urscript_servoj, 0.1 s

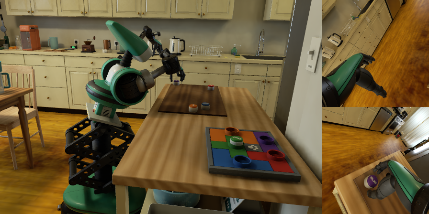R joints 131 -12 -91 68 74 -87 79, 557 204 908, 1 -1 -100, 100 3 1, 63, tips 15 8 124, 24 86 126, 6 85 126, -10 41 66, -21 39 60. L joints 112 76 -41 91 65 -109 29, 510 510 1057, 0 0 -100, -87 -49 0, 96, tips 15 12 123, 21 -106 124, 4 -106 125, -12 -107 122, -28 -104 102. Torso joints 87. Base. Camera -160 -1423 1284, 33 89 -32, 94 -34 2
servoj([2.2918, -0.2148, -1.5800, 1.1915, 1.2834, -1.5099, 1.3847]) # right
rq_move(88) # right
set_thumb([0.015, 0.008, 0.124]) # right
set_index([0.024, 0.086, 0.126]) # right
set_middle([0.006, 0.085, 0.126]) # right
set_ring([-0.010, 0.041, 0.066]) # right
set_little([-0.021, 0.039, 0.060]) # right
servoj([1.9471, 1.3283, -0.7159, 1.5858, 1.1288, -1.9091, 0.5019]) # left
rq_move(0) # left
set_thumb([0.015, 0.012, 0.123]) # left
set_index([0.021, -0.106, 0.124]) # left
set_middle([0.004, -0.106, 0.125]) # left
set_ring([-0.012, -0.107, 0.122]) # left
set_little([-0.028, -0.104, 0.102]) # left
set_torso([0.087])
set_base([0.000, 0.000, 0.0000])

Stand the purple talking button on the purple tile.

servoj([2.2828, -0.2115, -1.5863, 1.2029, 1.2763, -1.5049, 1.3949]) # right
rq_move(87) # right
set_index([0.024, 0.087, 0.126]) # right
set_middle([0.006, 0.086, 0.126]) # right
